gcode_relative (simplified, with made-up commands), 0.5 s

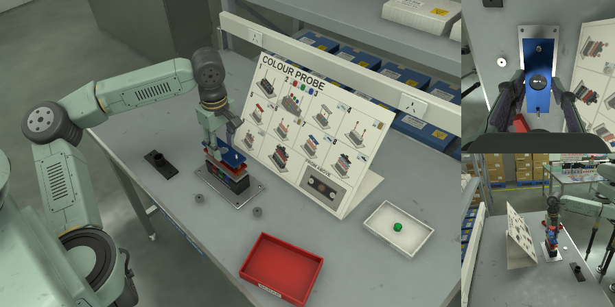R 657 156 142, 0 0 -100, 100 -2 0, 43. Base. Camera 267 -413 820, 41 56 -72, 73 -67 -11

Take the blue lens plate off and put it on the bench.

G91 G1 X-0.1 Y0.0 Z26.5 A0.0 B0.0 C0.0 S37.7
